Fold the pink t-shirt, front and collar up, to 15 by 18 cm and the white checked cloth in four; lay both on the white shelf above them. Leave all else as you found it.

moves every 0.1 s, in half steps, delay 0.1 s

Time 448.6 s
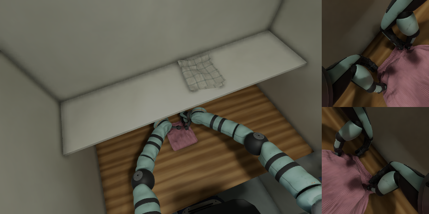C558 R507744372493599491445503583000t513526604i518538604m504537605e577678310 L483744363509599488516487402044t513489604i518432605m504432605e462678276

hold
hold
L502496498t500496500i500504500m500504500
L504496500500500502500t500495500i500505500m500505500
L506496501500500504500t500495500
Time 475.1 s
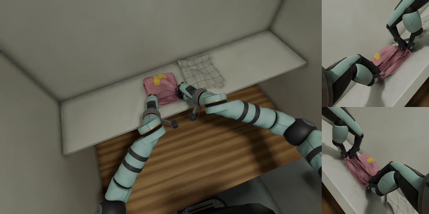C558 R502655361465588533451453573000t513527604i518538604m504536604e598643307 L476655351497588548514548413000t513463602i519454605m504454604e443654250

hold
hold
Rt502522491i497486492m500495496 Lt503483492i498514494m500506497
R502498496t501512496i499498498m500505499 L502496496498500500500t501495498i498504498m500499499
R505498492498500500500t499500500i500513501m499516501 L503496492t500510502i498493500m500492500
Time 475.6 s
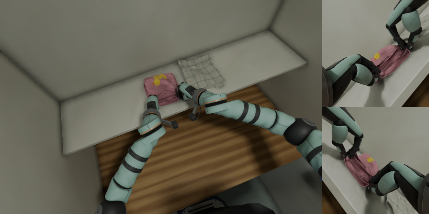C558 R502655360466588533451453574000t513527604i518539604m505537604e598643307 L476655351497588547514547413000t513463602i521456605m503454605e443653251

R505498492t499495501i500517501m499514501 L505496492498500500500t500515503i498488501m500490501
R503496492498500498500t499493502i499517501m498516501 L505494492496500500500t501517503i499488501m500491501
R503494492t500495501m499509500 L505494492t500509501i499493501m500496501
R505494492498502500500i500503500m500504500 L503494492498500500500t500503500i500498500m500499500
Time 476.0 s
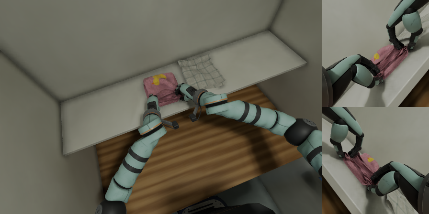C558 R503655359467589531450455574022t512522605i517557605m503556605e599643307 L477655349498589545515545412023t513478605i518443606m503443605e443653251

R505496492498502500500 L503494492498500500500
R503494492 L503494490
R503494490 L505494490
R503492490 L505492492
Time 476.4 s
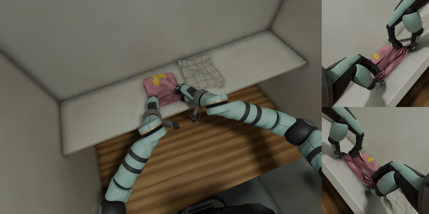C558 R503654358467589531451456575022t513522605i518557605m504557605e599644307 L478654348498590544515544411023t513478605i518443605m503443605e443653250

R505492492 L503492492
R505492492 L503492492
R503492492 L503492492
R503492494 L503492494
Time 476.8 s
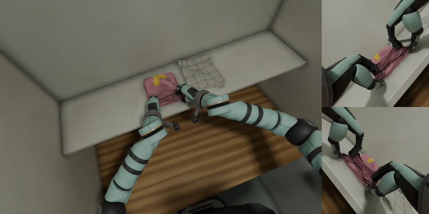C558 R504653356467589531451456575022t513522605i518557605m504557605e600644307 L478653347498590544515544411023t513478605i518443605m503443605e443654250

R503494494 L502494496
R500496496
L502496496
hold
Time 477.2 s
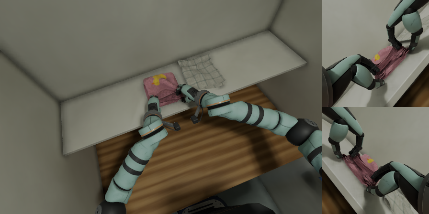C558 R504653356467589531451456575022t513522605i518557605m504557605e600644307 L478652346498590544515544411023t513478605i518443605m503443605e443654250

hold
hold
hold
R502496498
R500496500
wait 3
R502496496
hold
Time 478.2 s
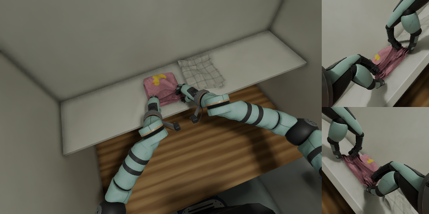C558 R504653356467589531451456575022t513522605i518557605m504557605e599644307 L478652346498590544515544411023t513478605i518443605m503443605e443654250

hold
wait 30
R503496494 L503496494
R505494488 L503496488
R508492481 L506494483
